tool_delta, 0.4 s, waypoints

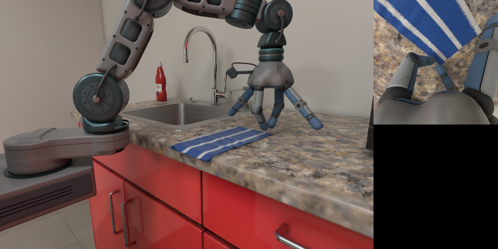R 211 150 622, 0 100 0, 77 0 64, 11, tips 0 -15 157, 123 0 139, 0 14 157, -124 0 138. Camera 1096, -1 23 97, 100 3 0

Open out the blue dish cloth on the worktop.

R500500506500500500502t500499500i501500499m500502501r499500500
